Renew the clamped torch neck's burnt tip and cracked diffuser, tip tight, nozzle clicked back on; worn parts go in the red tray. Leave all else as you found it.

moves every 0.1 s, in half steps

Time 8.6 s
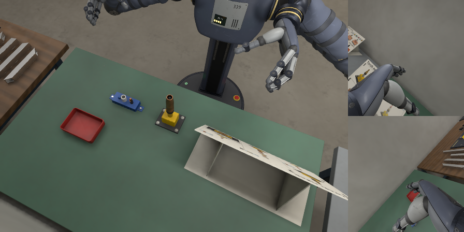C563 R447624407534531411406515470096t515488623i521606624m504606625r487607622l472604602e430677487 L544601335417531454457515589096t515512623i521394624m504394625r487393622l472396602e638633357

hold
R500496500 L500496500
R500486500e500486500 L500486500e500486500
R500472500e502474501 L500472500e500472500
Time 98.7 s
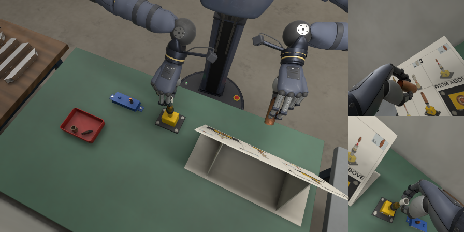C563 R496664351500600500451500413012t515534625i523562625m506560625r490543556l478542551e440609417 L571645328490588454517547587020t515473624i524437625m507439625r490457556l478458551e662612370

R502506501500528500500e518500480
R502500501500534500500
R501500502500534500500 Lt501481494i498509497m499506498
R499502504500534500500
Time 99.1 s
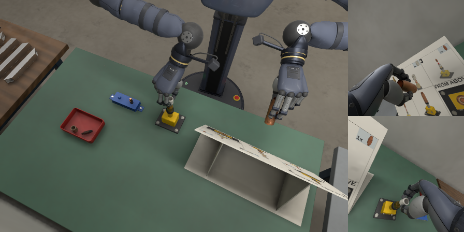C563 R497665351500600500432500426012t515534625i523562625m506560625r490543556l478542551e445610413 L571645328490588454517547586020t514473624i524437625m507438625r490457556l478458551e662611370

R495500503499534502500
R496502501499534502500t499514495e522500479
R499502498500534500500e522488479
R501502496502534501500e525480478
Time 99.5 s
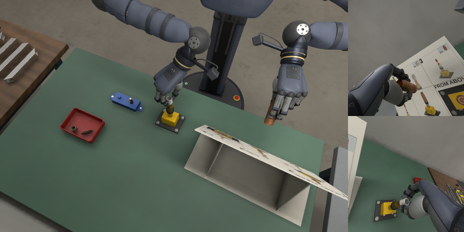C563 R496666351500600500415500447012t514534624i523561625m506561625r490543556l478542551e449610408 L571645329490588454517547587020t514472624i524437625m506438625r490457556l478458551e662611370

R503502495502534501500e529478475 Lt502483495m500508497
R505502497500534500500e529476477 Le498500499
R504500501500534500500e525476482
R501500502500534500500e525476484
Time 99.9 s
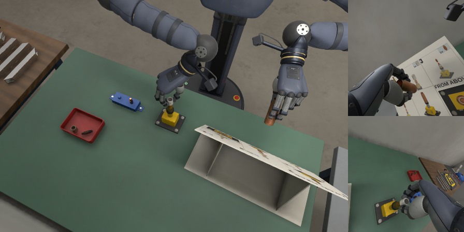C563 R496666351500600500404500471012t514534624i523562625m506561625r490543556l478542551e456605403 L571645328490588454517547587020t514472624i524437625m506438625r490457556l478458551e662611370

R501500504500532500500e527478482
R501500502500532500500e524476486
R500500500500532500500e524482486
R500502500502520501500e517484492
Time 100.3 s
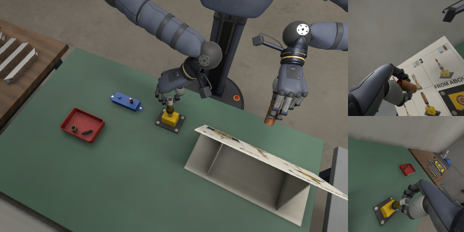C563 R496666351500600500400500495012t514534624i523562625m506561625r490543556l478542551e461600400 L571645328490588454517547587020t514472624i524437625m506438625r490457556l478458551e662611370

R499502502
R499504502500500500500e504488499
Re504486499
R499502502
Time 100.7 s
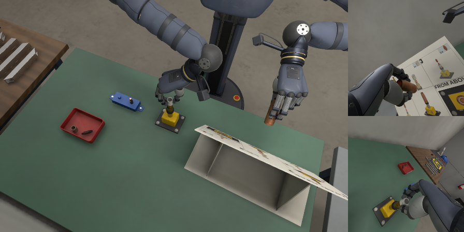C563 R496667351500600500400500498012t514534624i523562625m506561625r490543556l478542551e463597400 L571645328490588454517547586020t514472624i524437625m506438625r490457556l478458551e662611370

Rt501513496i500495499m499490496
hold
hold
R500506500e504492499
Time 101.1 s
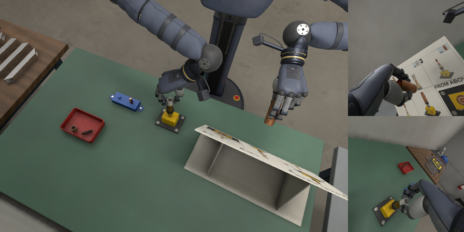C563 R496667351500600500400500498012t515534624i524562625m505560625r490543556l478542551e462597400 L571645328490588454517547587020t514472624i524437625m506438625r490457556l478458551e662611370

R500514500e507492498
R502516501e507492498
R500516500e504492499
R499514502
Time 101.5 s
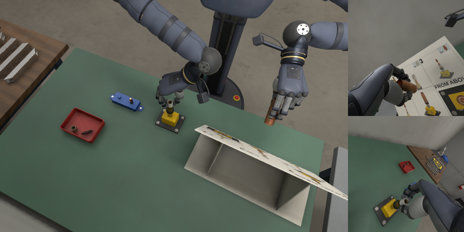C563 R496671351500600500400500498012t515534624i524562625m505560625r490543556l478542551e464596399 L571645328490588454517547586020t514472624i524437625m506438625r490457556l478458551e662611370

R499514502
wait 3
Rt500510497i499496499m500493497
Rt500503499i500499499m500498499
Rt500499500i500501500m500501500
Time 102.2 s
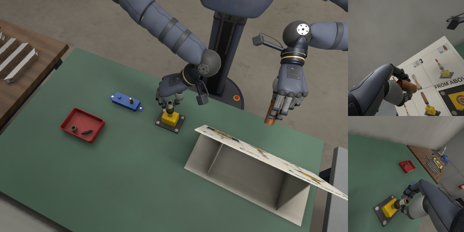C563 R496672351500600500400500498013t515533624i524562625m505561625r490543556l478542551e464597399 L571645328490588454517547586020t514472624i524437625m506438625r490457556l478458551e662611370

Rt500498500i500502500m500502500
Rt500497500i500503500m500503500
Rt500496500i500504500m500504500
Rt500495500m500504500r500498504l500499504
R500500500t500497500i500501500r500499503l500499503
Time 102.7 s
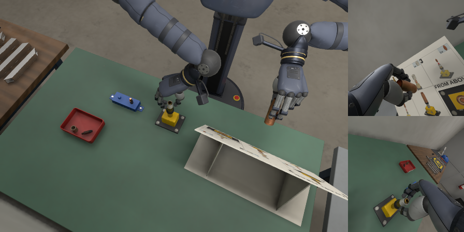C563 R496672351500600500400500498022t515528625i524567625m505565625r490542557l478541552e464597399 L571645328490588454517547586020t514472624i524437625m506438625r490457556l478458551e662611370

Rm501501500r500498507l501498506
Rr500500504l501499503
Rr500500504l500500503
Rr500500502l500500502
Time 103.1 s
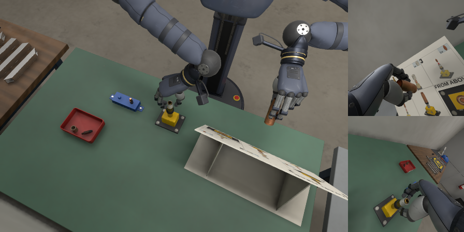C563 R496673351500600500400500498024t515527624i524567625m506566625r490541563l478540557e464597399 L571645328490588454517547586020t514472624i524437625m506438625r490457556l478458551e662611370

Rr500500502l501499502 Lt503483495m500508496
R499494502l501500501
R497466503500498500500r500499501l500500501
R488440505500490500500r500499501l500500501
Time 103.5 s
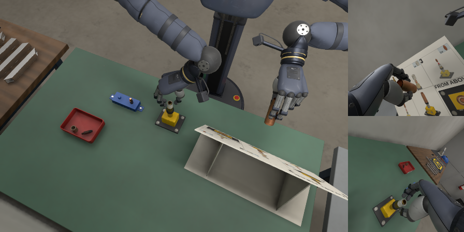C563 R496668351500600500400500496024t515527624i524567625m506566625r490541565l479539559e464595400 L571645328490588454517547587020t515473624i524437625m506438625r490457556l478458551e662611370

R458446518500466500500
R425468534500442500500e407460577
R410488542501430498500e393472600
R408502542501428498500e393490614
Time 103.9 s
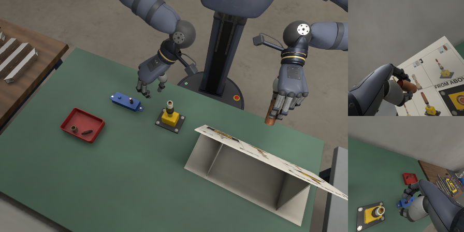C563 R480662358500600501411500454024t515527624i524566625m506566625r490540566l479539560e446587415 L571645328490588454517547586020t515473624i524437625m506438625r490457556l478458551e662611370

R413522539500430500500e404510619
R420540537500434500500e416526623
R424548536500438500500
R429552533500442500500e445554616
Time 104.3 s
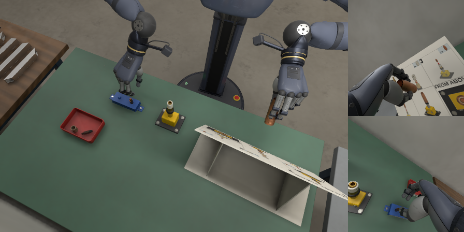C563 R462670366500600501444501417024t515527624i524566625m506566625r490540566l479539560e428592441 L571645328490588454517547586020t515473624i524437625m506438625r490457556l478458551e662611370

R448558524498458499500
R469562515498478499500
R488554505500490500500
R499540498
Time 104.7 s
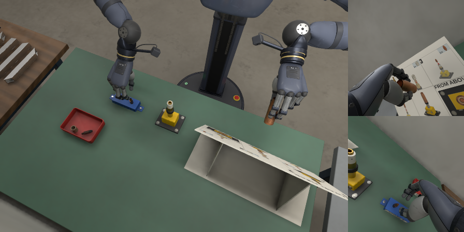C563 R457682369500600500459500409024t515527624i524566625m506566625r490540566l479539560e423601452 L571645328490588454517547586020t515473624i524437625m506438625r490457556l478458551e662611370

R501522498
hold
hold
hold
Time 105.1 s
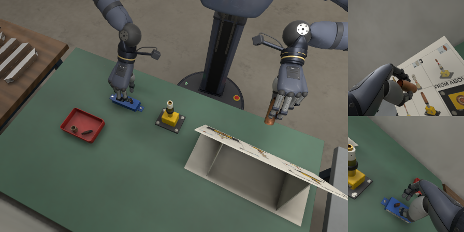C563 R456684369500600500459500409024t515527624i524566625m506566625r490540566l479539560e423602451 L571645329490588454517547586020t515473624i524437625m506438625r490457556l478458551e662611370

hold
hold
hold
hold
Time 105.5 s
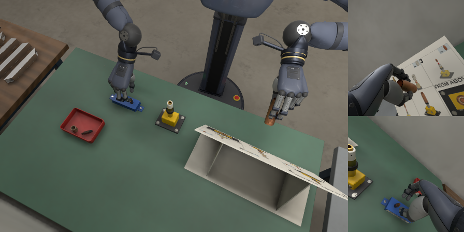C563 R456684368500600500458500409024t515527624i524566625m506566625r490540566l479539560e423602451 L571645328490588454517547586020t515473624i524437625m506438625r490457556l478458551e662611370

R502518501 Lt501482495
R502536499
R501544498
R500540500
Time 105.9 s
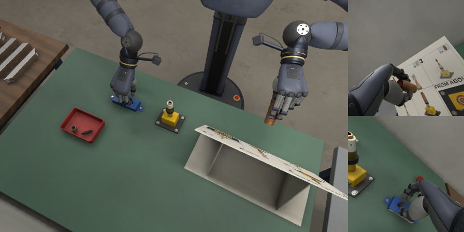C563 R457692368500600500458500409024t515527624i524566625m506566625r490540566l479539560e424605449 L571645328490588454517547587020t514473624i524437625m506438625r490457556l478458551e662611370

R499534502
R499526502e501524498 Le502500501
R500514500
hold
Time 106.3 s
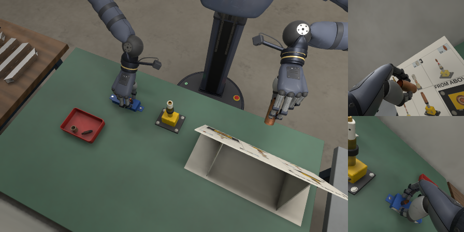C563 R457697368500600500458500409024t515527624i524566625m506566625r490540566l479539560e424610448 L571645328490588454517547587020t514473624i524437625m506438625r490457556l478458551e662611370

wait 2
Rt500505500i500496500m500495500
hold
Rt500505500i500496500m500495500
Rt500505500i500496500m500495500
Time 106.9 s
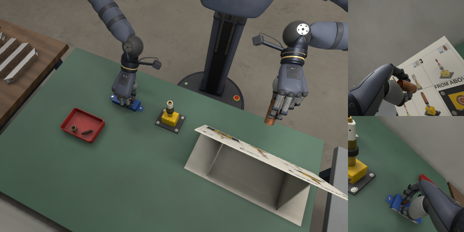C563 R457696368500600500458500409015t515532624i524563625m506562625r490540566l479539560e424610448 L571645328490588454517547586020t514473624i524437625m506438625r490457556l478458551e662611370

Rt500505500i500496500m500495500
Rt500505500i500496500m500495500
Rt500500499i500496500m500495500
Ri500496501m500500499
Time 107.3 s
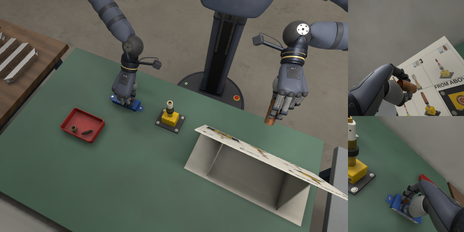C563 R457696368500600500458500409008t515535625i524558625m507557626r490540566l479539560e424610448 L571645328490588454517547586020t514473624i524437625m506438625r490457556l478458551e662611370

Rt500500499i500496500m500500499
Ri500494500
Rt500503500i499498499m500498500
Rt501508498i498497498m499496499r500500498l500500498
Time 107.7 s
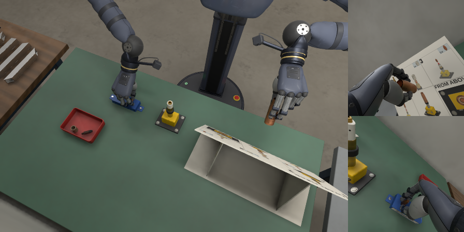C563 R457696368500600500458500409007t515533624i524554626m507557625r490540566l479539560e424610448 L571645328490588454517547586020t514473624i524437625m506438625r490457556l478458551e662611370

Rt501510497m499495498r500500497l501500497
Rt501510497i499496498r500500497
Rm500495498r500500497l501501497
Ri499495499r500500497
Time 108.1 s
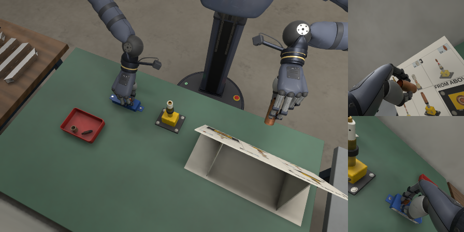C563 R457696368500600500458500409005t515535624i524555625m506556625r490540562l479539556e424610448 L571645328490588454517547586020t514473624i524437625m506438625r490457556l478458551e662611370

Rr500500497l500500498
Rr500500497l500500498
hold
R500486500r500501498l500501498
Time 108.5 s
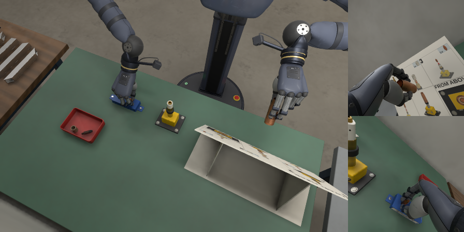C563 R457696368500600500458500409005t515535624i523555626m506556625r490540559l479540553e424610448 L571645328490588454517547586020t514473624i524437625m506438625r490457556l478458551e662611370

R500460500
R504436499499494502500
R511424497499482502500r500501499l500501499
R523420492500460500500
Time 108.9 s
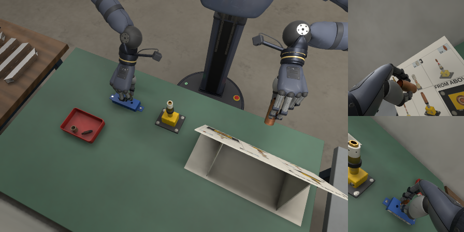C563 R458684368499600500464500407005t515535624i523555626m506556625r490541557l478541552e423605452 L571645328490588454517547586020t514473624i524437625m506438625r490457556l478458551e662611370

R535416484501436498500e498452522
R540422482501426498500r499501499e504446509
R540434482500428500500t501510497i499494498m500494498e507450498
R540444482500430500500t501512496m500494497r499501499e510462484
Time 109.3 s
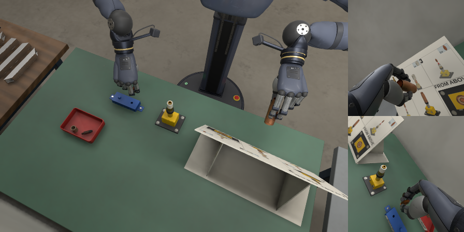C563 R466668364500600500515500401005t515535624i523555626m506556625r490542556l478542551e423594454 L571645328490588454517547587020t514473624i524437625m506438625r490457556l478458551e662611370

R541454480500430500500r500501499l500500499e509486475
R543464478500428500500e505522466
R547472479500426500500e505544456
R551474478501416498500m499493497e514542438
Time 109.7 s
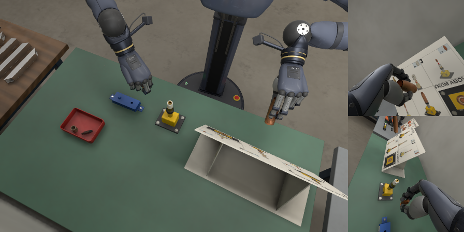C563 R476659360499600500564501423005t515535624i524554626m507556625r490543556l478542551e425597447 L571645328490588454517547586020t514473624i524437625m506438625r490457556l478458551e662611370

R559474474501406498500e528530416
R565474472500400500500e546516396
R565476472500400500500e560512390
R559484474500402500500e572510391
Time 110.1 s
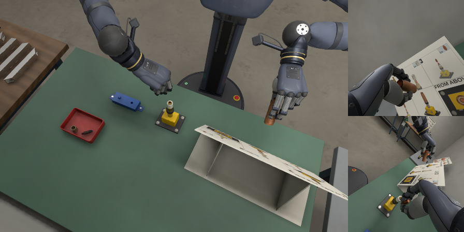C563 R489653354500600500599500486004t515535624i524554626m506555625r490543556l478542551e434601426 L571645328490588454517547587020t514473624i524437625m506438625r490457556l478458551e662611370

R549498480500406500500e577512403
R528516489500424500500e564514430
R509526496500448500500
R499520502500474500500
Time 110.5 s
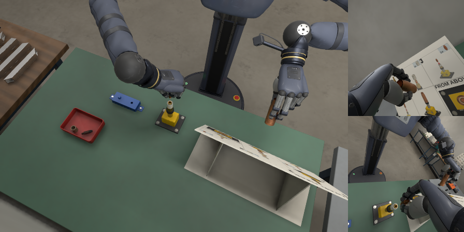C563 R496656351500600500591500542004t515535624i524554626m506555625r490543556l478542551e448604410 L571645328490588454517547586020t514473624i524437625m506438625r490457556l478458551e662611370

R498506501t500508498i499496498m500495498
Li499509497m499507498
hold
hold
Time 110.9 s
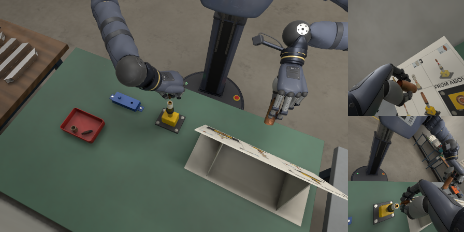C563 R496657351500600500590500545005t515535624i524554625m506555625r490543556l478542551e449605409 L571645328490588454517547586020t514472624i524437625m505438625r490457556l478458551e662611370

R500500500
hold
hold
R499514502
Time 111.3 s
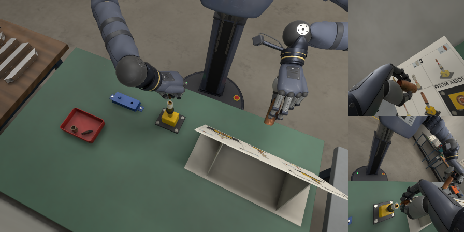C563 R496657351500600500590500544005t515535624i524554625m506555625r490543556l478542551e449605409 L571645328490588454517547586020t514472624i524437625m505438625r490457556l478458551e662611370

R499528502
R499528502
R500520500500496500500
R500512500500484500500
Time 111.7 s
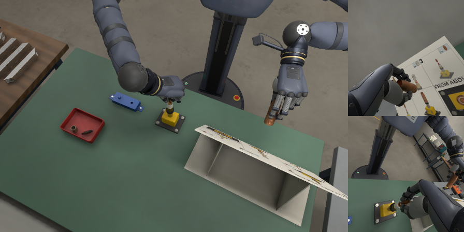C563 R496663351500600500588500547005t515535624i524554625m506555625r490543556l478542551e449608409 L571645328490588454517547586020t514472624i524437625m505438625r490457556l478458551e662611370

R502504501500470500500
R504498501500464500500e527492476
R502500501500462500500
R499500502500462500500
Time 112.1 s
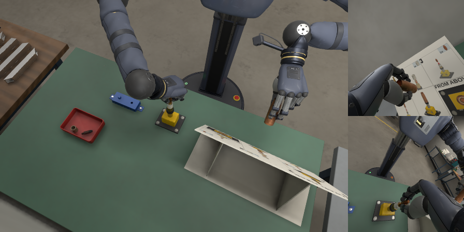C563 R496663351500600500572500569005t515535624i524554625m506555625r490543556l478542551e455608404 L571645328490588454517547587020t514472624i524437625m505438625r490457556l478458551e662611370

R497502503500462500500
R496500501499462502500
R496500499499462502500
R501500496500464500500i499497499
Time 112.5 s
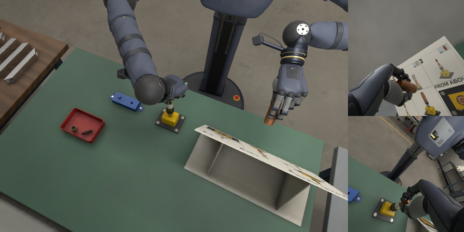C563 R495663351500600500549500587005t515535624i524554625m506555625r490543556l478542551e460608400 L571645328490588454517547586020t514472624i524437625m505438625r490457556l478458551e662611370

R503500497500464500500
R504502499500462500500e527494484
R504500501499462502500
R501500502499464502500
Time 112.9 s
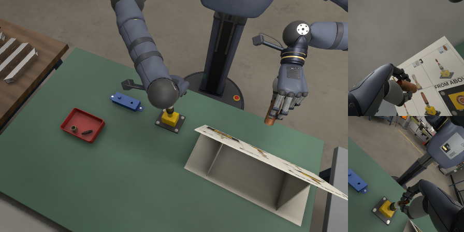C563 R496663350500600500523500597005t515535624i524555625m506556625r490543556l478542551e466607397 L571645328490588454517547586020t514472624i524437625m505438625r490457556l478458551e662611370

R499502504500464500500
R499502502500462500500e514490495
R500500500500464500500
R500502500500478500500e512490493
